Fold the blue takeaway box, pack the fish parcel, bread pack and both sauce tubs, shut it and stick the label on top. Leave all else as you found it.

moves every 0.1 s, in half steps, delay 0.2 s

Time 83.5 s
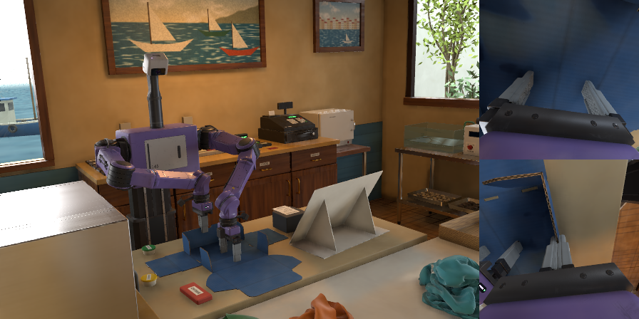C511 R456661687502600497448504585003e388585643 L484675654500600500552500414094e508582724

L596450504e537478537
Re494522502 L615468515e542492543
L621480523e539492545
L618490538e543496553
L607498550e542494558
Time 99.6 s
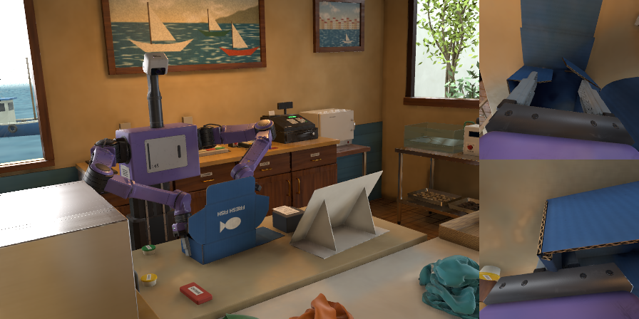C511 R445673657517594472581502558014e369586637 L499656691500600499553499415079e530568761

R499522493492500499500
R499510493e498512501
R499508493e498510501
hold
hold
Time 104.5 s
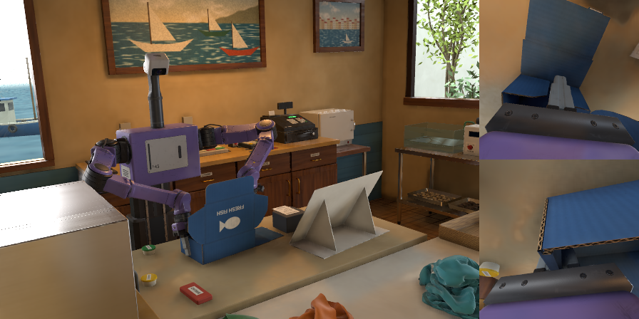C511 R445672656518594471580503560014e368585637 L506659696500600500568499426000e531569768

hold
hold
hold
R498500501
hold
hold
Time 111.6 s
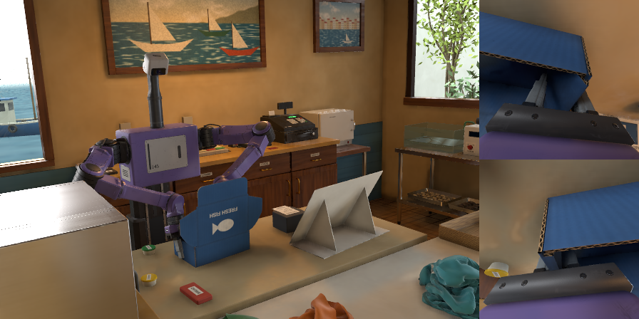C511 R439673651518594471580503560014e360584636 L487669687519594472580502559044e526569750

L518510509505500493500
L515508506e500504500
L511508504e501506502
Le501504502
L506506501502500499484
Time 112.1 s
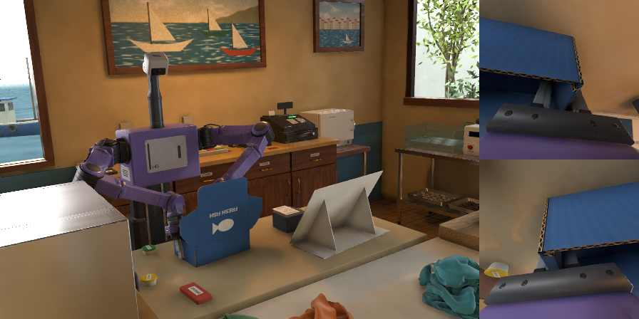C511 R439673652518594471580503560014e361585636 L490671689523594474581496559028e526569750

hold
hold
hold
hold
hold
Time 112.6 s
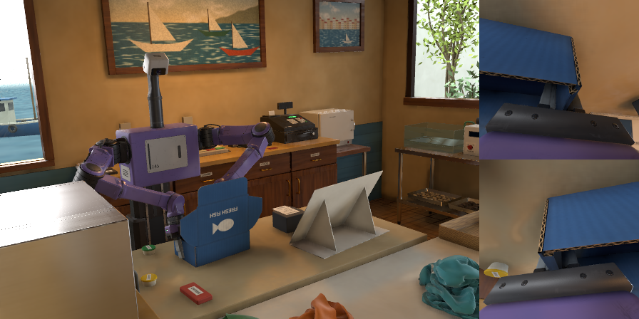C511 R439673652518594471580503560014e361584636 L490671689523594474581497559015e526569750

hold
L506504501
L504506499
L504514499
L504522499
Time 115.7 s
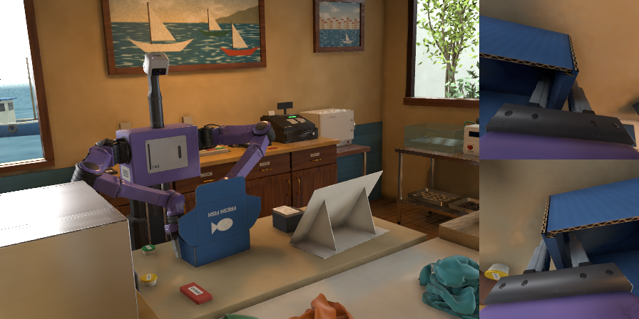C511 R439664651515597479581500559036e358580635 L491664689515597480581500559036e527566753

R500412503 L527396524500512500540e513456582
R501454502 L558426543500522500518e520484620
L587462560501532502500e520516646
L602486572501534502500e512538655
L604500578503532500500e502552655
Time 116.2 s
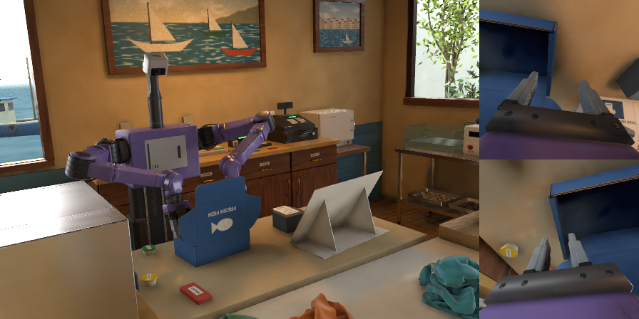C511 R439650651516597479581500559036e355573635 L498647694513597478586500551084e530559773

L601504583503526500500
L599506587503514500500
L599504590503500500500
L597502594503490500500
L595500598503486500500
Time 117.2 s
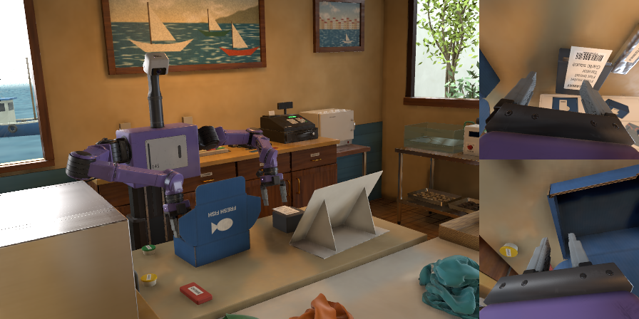C511 R439650651515597479581500559036e355572635 L541647734510597479590500543084e514586825

L589520600503512500500
L589522600503514500500
L588528596503512500500
L587540582503504500500e491518502
L582550563502494499500e505510493
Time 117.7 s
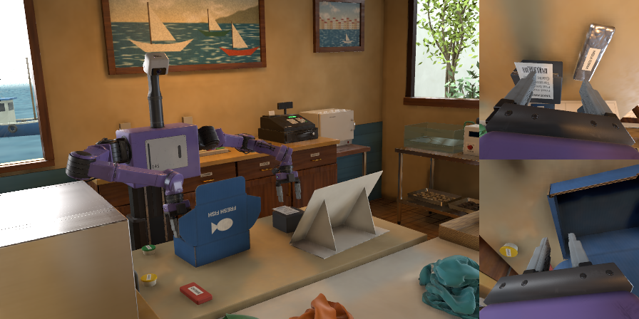C511 R439650651515597479581500559036e355572635 L560652755507598480594501535084e505592832

L559560535502488499500e513504487
L534562514503486497500e516498487
L514546501
hold
L499506498499498498500
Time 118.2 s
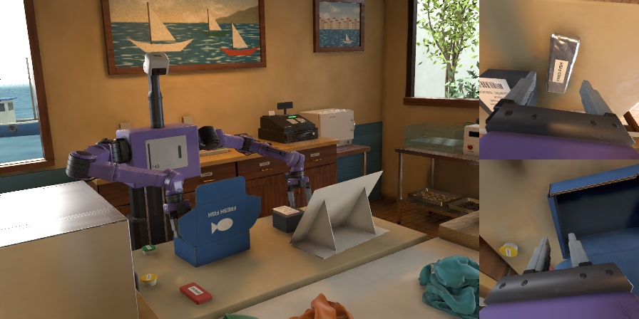C511 R439650651515597479581500559036e355573635 L569662761508598482591500541084e507593830

hold
hold
hold
hold
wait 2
L498502501
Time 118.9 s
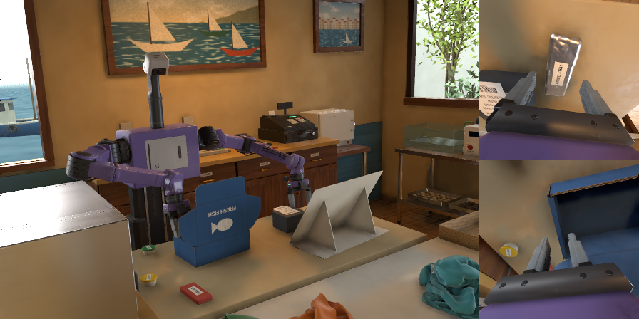C511 R439650651515597479581500559036e355573635 L569663760509598481591500542084e507593830

hold
hold
L500500500
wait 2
L499522498500498500500
L497544497
L497554497
L500546497
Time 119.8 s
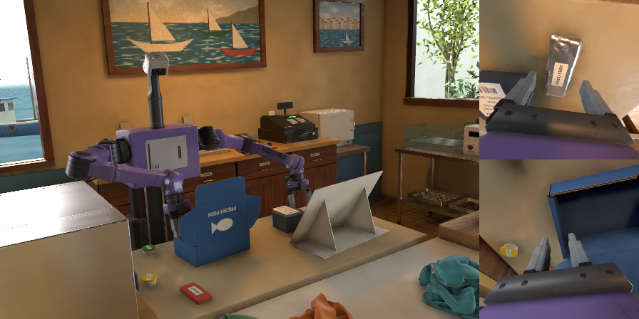C511 R439650651515597479581500559036e355573635 L569666760509598481590500543084e507593829

L499532498
L500520500
hold
hold
hold
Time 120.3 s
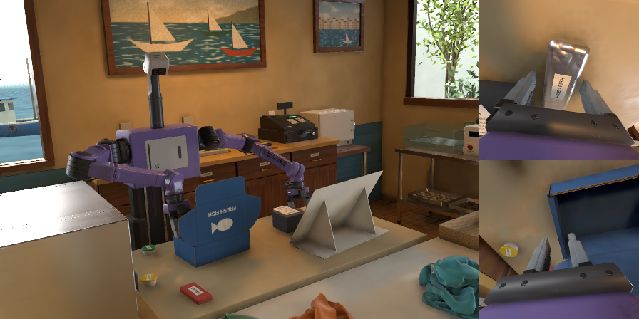C511 R439650651515597479581500559036e355573635 L569673760509598481590500543084e509593828

L500500500500500500467
hold
L499502498
hold
hold
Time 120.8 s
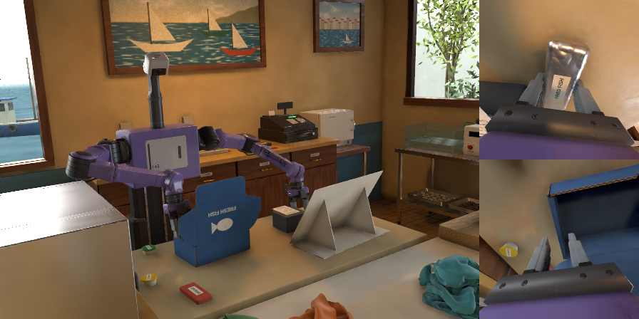C511 R439650651515597479581500559036e355573635 L569673760509598481590500543054e509593828

hold
L500474500
L497442497
L496402488500504500500e486504511
L484382477500508500500
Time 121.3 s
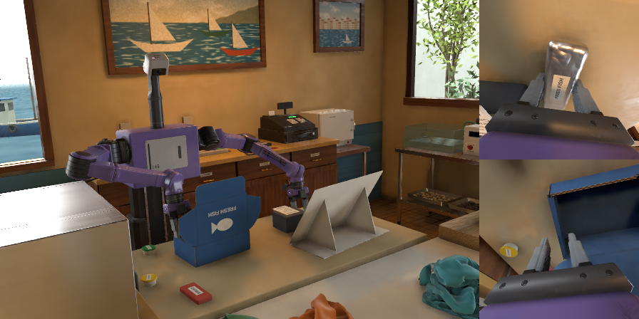C511 R439650651515597479581500559036e355573635 L569670760509598481590500543054e508593829

L464386452500520500500
R499500498 L441406430500530500500
L420436410500538500500
L406460403500544500500
L397474401500546500500
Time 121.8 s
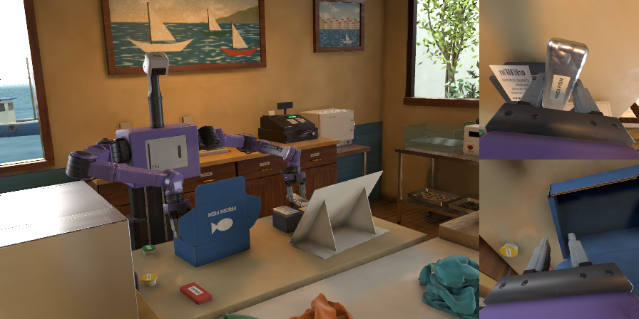C511 R439650651515597479581500559036e355572635 L559649747506598480596500526054e509590829

L391482403500548500500
L387482408500550500500
L386484413500552500500
L382482415498552501500
L381482416500552503500
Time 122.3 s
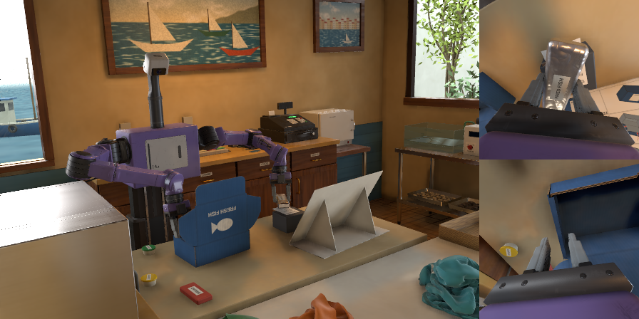C511 R439650651515597479581500559036e355572635 L536645728499598480600499491054e517583821

L381482416500552503500
L381486416500552500500
L382490415500550500500
L381492413498548501500
L383494412498544501500
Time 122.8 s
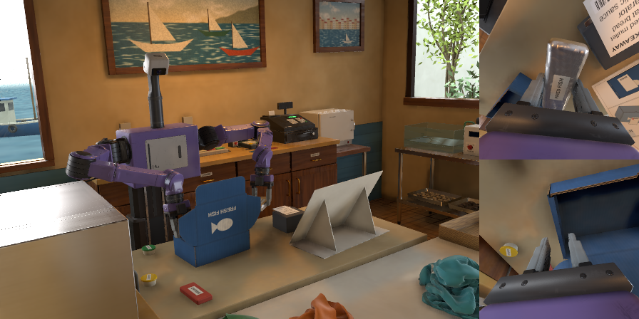C511 R439650651515597479581500559036e355572635 L514643712492598482591500458054e527569803

L383494412498542501500
L386496413498538501500
L386496413498536501500e487466356
L384496411498532501500e476478360
L384498411498528501500e467486364
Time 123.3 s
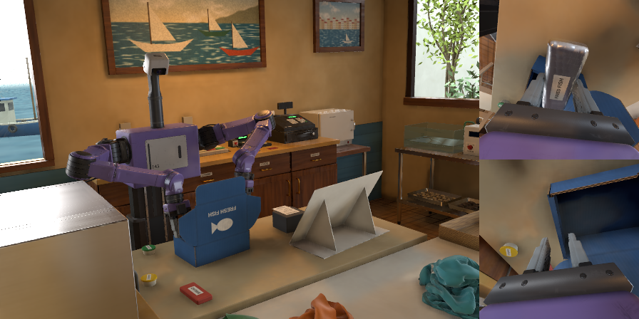C511 R439650651515597479581500559036e355572635 L490642693487598485575500433054e529556772

L387504411498524501500e456494366
L392512415498522501500e451502375
L411528431498518501500e455516397
L433538449e466526422
L463534471497506500500e479520455
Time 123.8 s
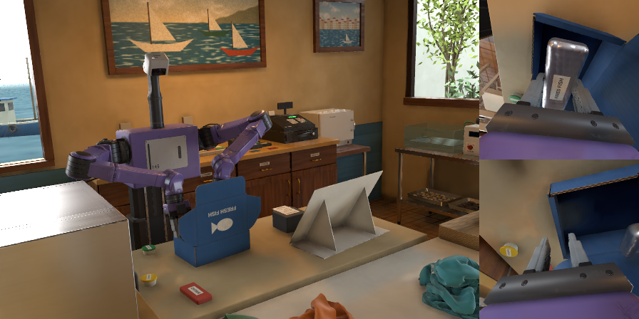C511 R439650651515597479581500559036e355572635 L466645675484598489560501420054e520555744

hold
L496504495
L499498498498500501500
hold
hold
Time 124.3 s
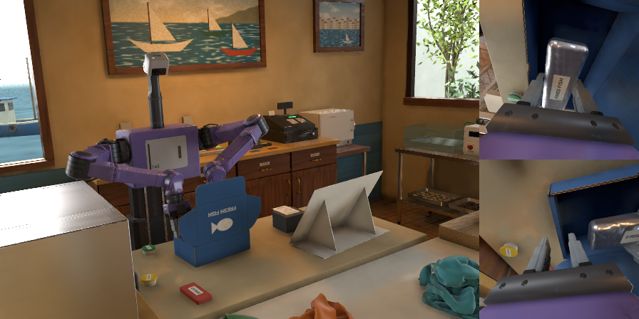C511 R439650651515597479581500559036e355572635 L463649672484598488559500419054e518558738

L500498500
hold
hold
L500498503
L501498504
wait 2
L500498500
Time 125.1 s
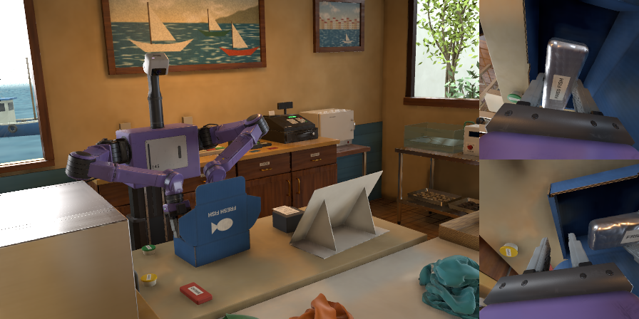C511 R439650651515597479581500559036e355572635 L463649672484598488559500419054e518558739

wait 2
L500534500
L498568501
L500598503e495556475
L500600500e494558477
L500588500e495556481
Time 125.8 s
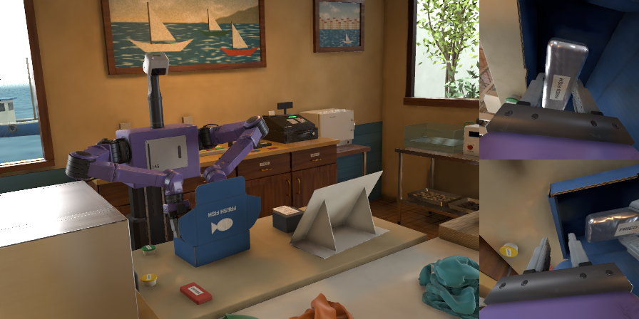C511 R439650651515597479581500559036e355572635 L463657672484598488559500419054e517562736

L500570500
L501548502
L500530503
L500516500
L500508500500500500515
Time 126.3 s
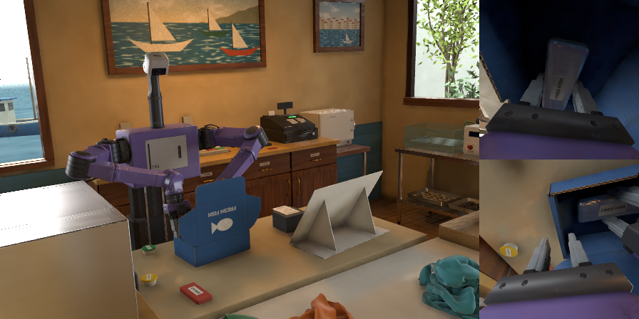C511 R439650651515597479581500559036e355572635 L463672672483598488559500419054e516571733

hold
hold
hold
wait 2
R496474495501482502540 L498456501
R491452489505462503540 L500412500e509446521
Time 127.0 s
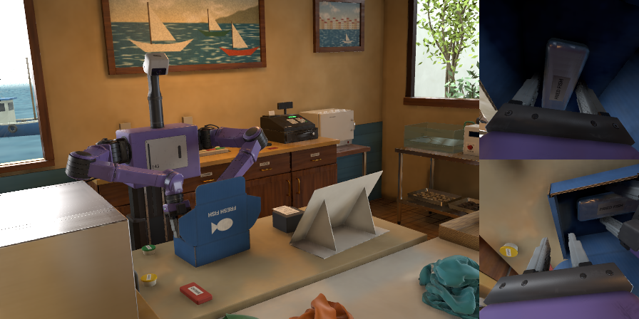C511 R439650651515597479581500559036e355572635 L463673672483598488559500419069e516572733

R485442479507442505540 L500374500e512426531
R477452472506432508514 L502368506e516428541
R476464460506428511500 L524386527e528440563
R475476450506426511500 L553412553500502500500e542456590
R475484440506424513500 L580446580e552476615
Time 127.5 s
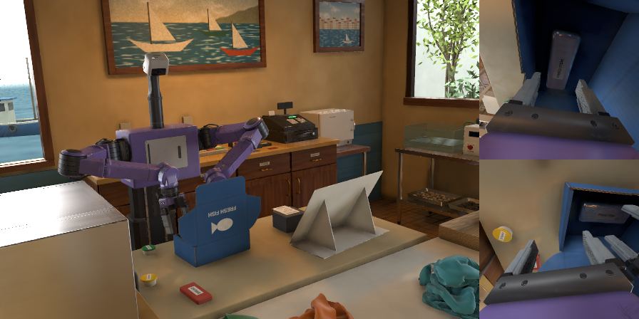C511 R436641647518598489553500585086e346570636 L464651673484598487559500419069e519559739

R475488430503424513500 L592470595500504500500e553494632
R473492422501424514500 L599488603501506502500e546510640
R472496415501426514500 L599496603503508500500e539522646
R477502411500426516500 L599498603503504500500e526528654
R482508411497426515500 L597500604502500499500e512538655
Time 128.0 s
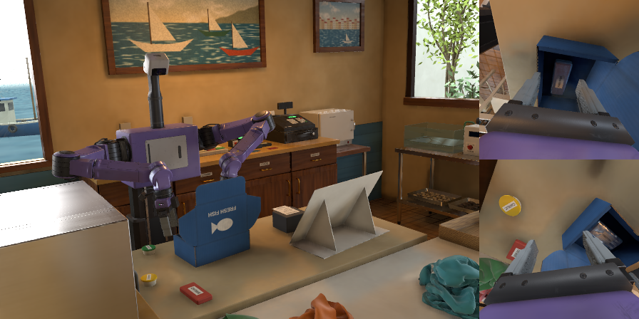C511 R429638630510600501495500600086e341572637 L484644694483598488556499417069e529558767

R490512415494426515500 L590496599502494499500e500546652
R497514420493426513500 L579492591e488548638
R505516424491426515500 L552494564503494500500e486534591
R515520426490424513500
R526524427487424513500
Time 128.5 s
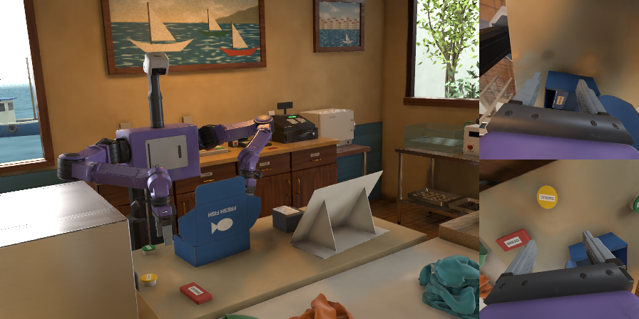C511 R428641614500600500449500586086e348574636 L500643712483598487559499419069e529567797

R535528428486426511500 L503500500502500499500
R546530429485426510500e565532501
R554534433483426508500
R562536434482426507500
R567538433481426505500
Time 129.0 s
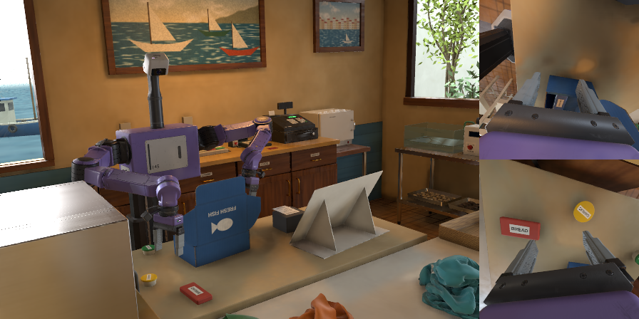C511 R435646599494599490412499547086e362580636 L501643713484598488559500419069e528567798

R568538437480426501500
R566536444480424501500
R558534453480424498500e537530511
R551530461482424497500e523530510
R542530469485424494500e503528507
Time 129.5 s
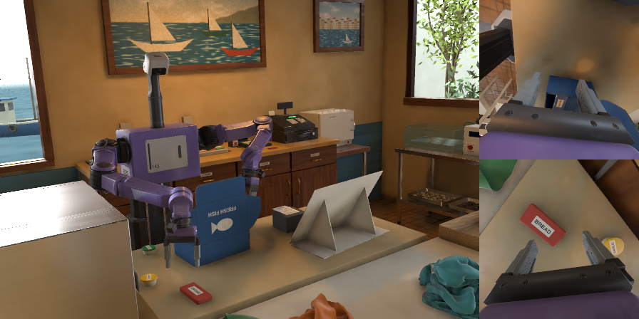C511 R450655586502597476401499489086e375585638 L501643713484598488559500419069e528567798

R537532475487426493500e499528506
R527544483487436493500
R520552489489448493500
R511544494493468495500
hold
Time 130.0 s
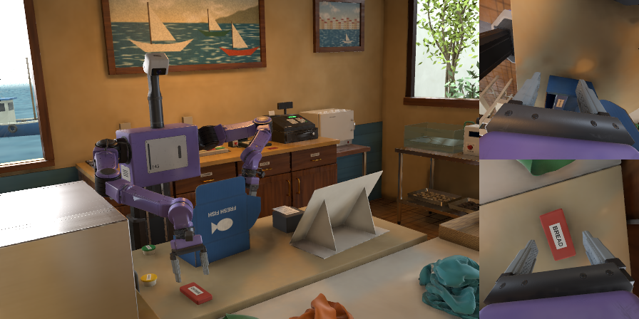C511 R456664581518594472417500445086e376592640 L501643713484598488559500419069e528567798

hold
hold
hold
R498516501
R498532501
R498540501
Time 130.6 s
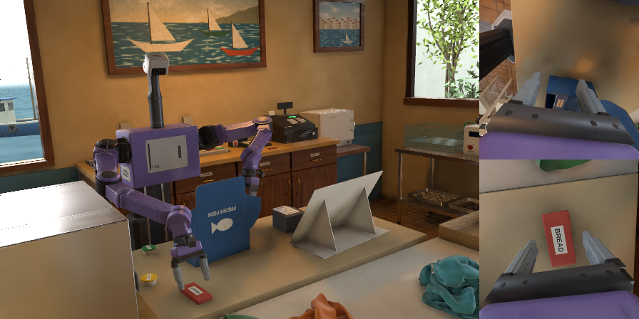C511 R456666581520594472419500442086e377593640 L501643713484598488559500419069e528567798

R498534501
R500524500
R500516500
R500510500
hold
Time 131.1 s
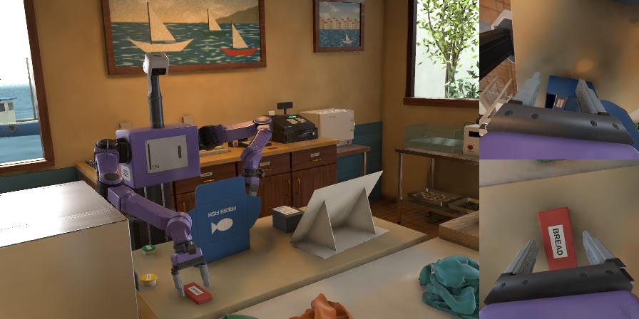C511 R456673581520594472419500442086e378596641 L501643713484598488559500419069e528567798

hold
R498500501500500500467
hold
hold
R499502498
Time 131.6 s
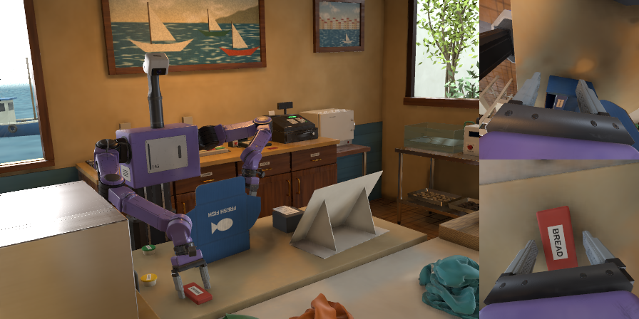C511 R456673581520594472419500442066e378596642 L501643713484598488559500419069e528567798

hold
hold
hold
R494476502500502500500
R485450507500506500500e461480483
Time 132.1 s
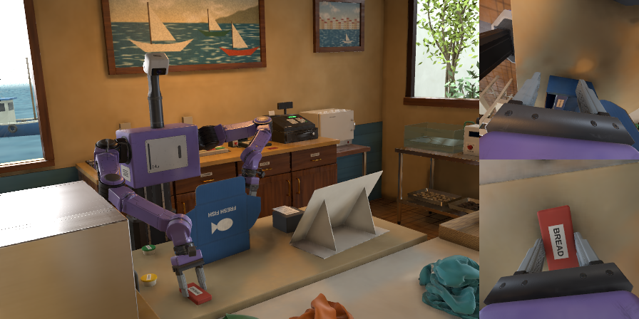C511 R456673581520594472419500442057e379596642 L501643713484598488559500419069e528567798

R458424518500516500500e426468472
R432418534500526500500
R407426550500534500500
R394442560501540502500
R387458571503542500500e385466498
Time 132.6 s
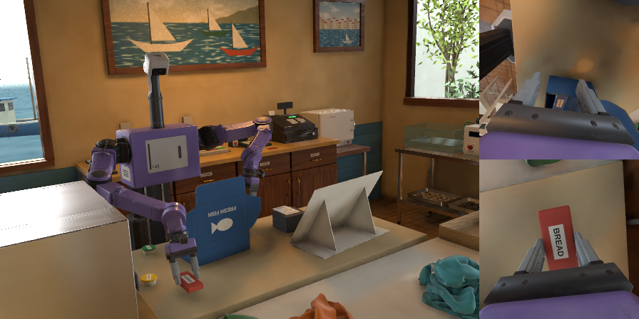C511 R446660586517594469412500452057e363590637 L501643713483598488559500419069e528567798

R391466578503542500500e393476507
R401470590501542502500
R414472600501542502500
R441474615501542502500
R468476623501544502500e484486503
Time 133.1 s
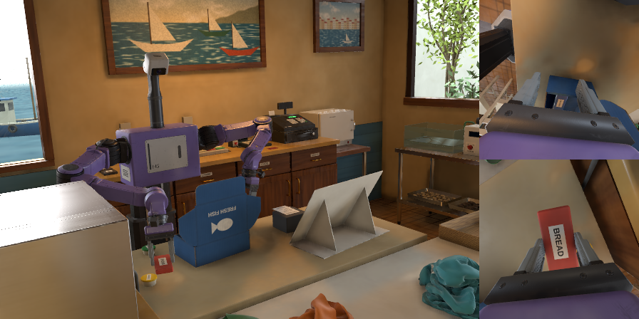C511 R425653603507594466402501480057e340583638 L501643713483598488559500419069e528567798

R505478627501544502500
R532480626503546503500
R556476620501548502500
R567474615501550502500e620474483
R572470611500554500500e632470491
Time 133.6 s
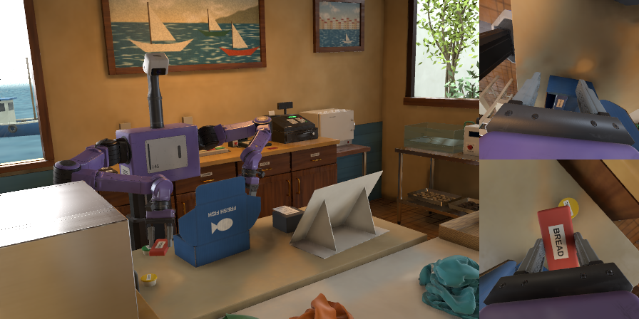C511 R425648628496594466401500513057e346580636 L501643713484598488559500419069e528567798

R576468610501556502500e638462502 Le500502500
R580468608500558500500e639456513
R583470605500558500500e644452528 L500500500
R587478602500558500500e638458540
R590486599502556499500e631466551
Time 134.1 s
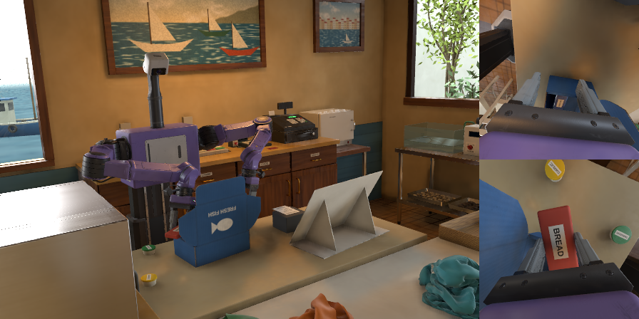C511 R441642651482594470414500551057e374572637 L501643713484598488559500419069e528567798

R593502592502550499500e626484560
R589518585502544499500e612506562
R571540566502532499500
R550552542500520497500
R526544520500510497500
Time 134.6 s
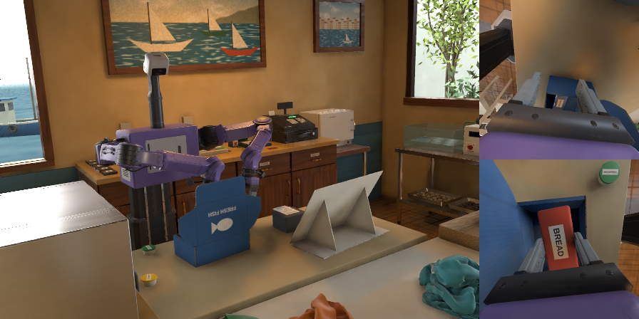C511 R459643670472594479437499578057e400569649 L501643713484598488559500419069e528567798

hold
hold
hold
hold
hold
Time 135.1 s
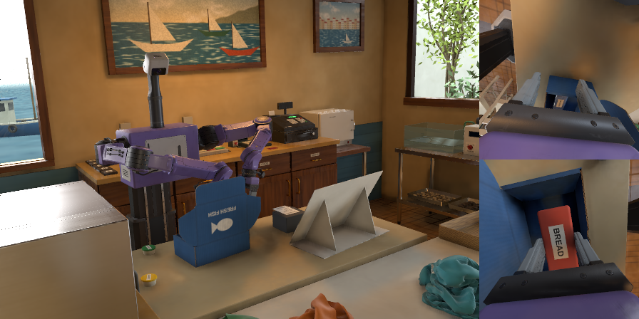C511 R463649673473594480441500581057e404572652 L501643713484598488559500419069e528567798

R500540500
R498576501e508552507
R498596501e506566508
R500584500e503558507
R500558500e502538506
R500536500
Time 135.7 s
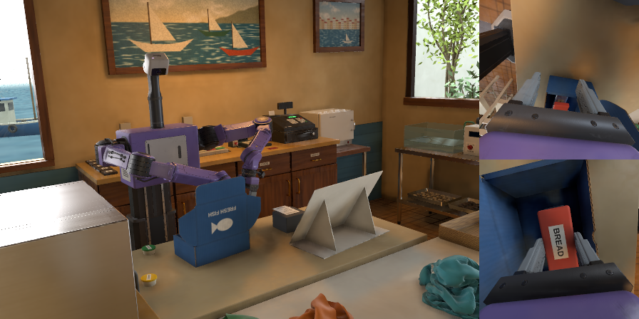C511 R463662673472594480441499581057e405581653 L501643713484598488559500419069e528567798

R498518501
R500508500500500500514
hold
hold
hold
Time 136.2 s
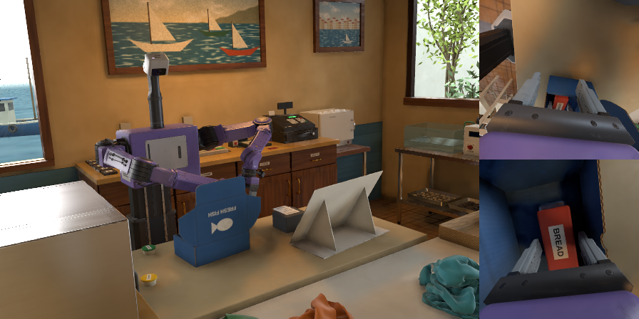C511 R463667673472594480441500581071e406584654 L501643713484598488559500419069e528567798

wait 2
R500468500
R500438500e491462489
R500412500e494446489
R495410497500502500513e487444484
R473418476502518496500e463444471
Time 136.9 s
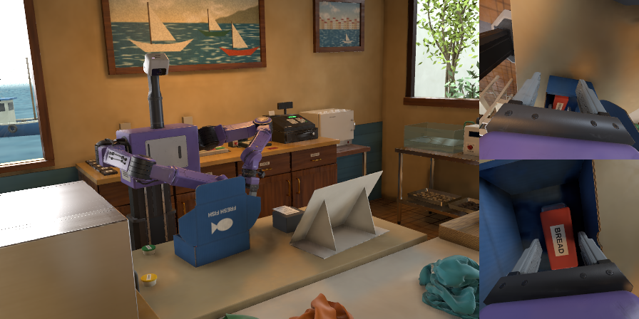C511 R463659673473594480441500581071e405579653 L501643713483598488559500419069e528567798

R448432452505538493500e430450451
R421458430507556489500e398458438
R404478423507564487500e376476436
R393496425506568482500e360486441
R389504430505570481500e347496451
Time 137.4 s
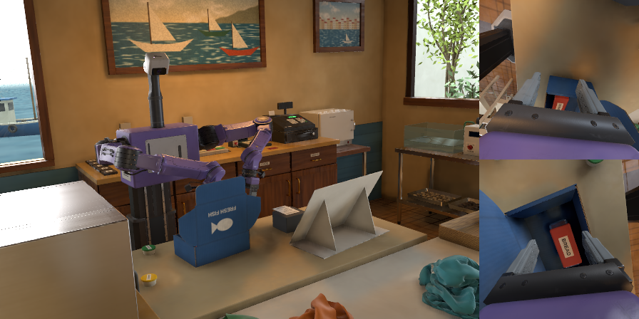C511 R452646663475596490464500593084e390569643 L501643713483598488559500419069e528567798

R392512433504570476500e337502464
R399518430501568473500e334510480
R416522416498566468500e338520494
R434526402495564465500e359526506
R446528389491562466500e376528515
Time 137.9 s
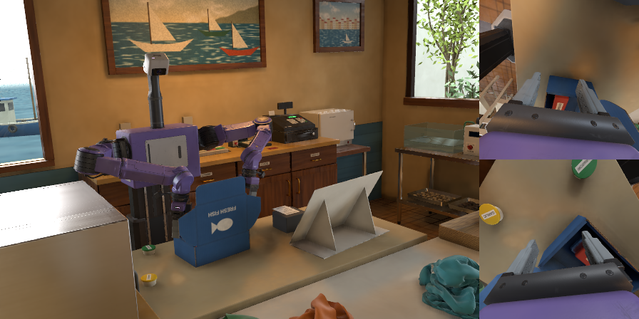C511 R431648648491600501513500599084e356570635 L501643713483598488559500419069e528568799

R452530380488562466500e391526521
R453532376483562470500e412522522
R454528373483564473500e430518521
R455530377482564478500e451516519 Le500506500
R458534385485562484500e469516512
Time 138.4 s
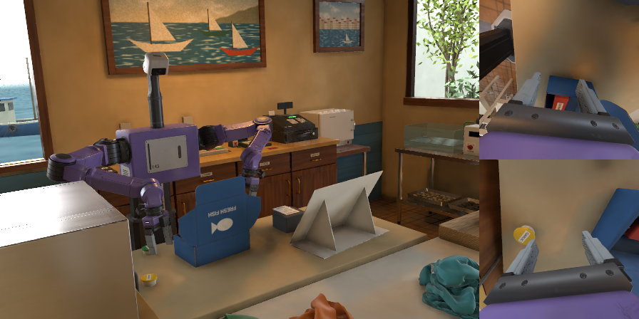C511 R420654623513599491556500583084e334575639 L501643713484598488559500419069e528567798

R468544410488550489500
R478550438492534493500
R489540468495518497500
hold
hold
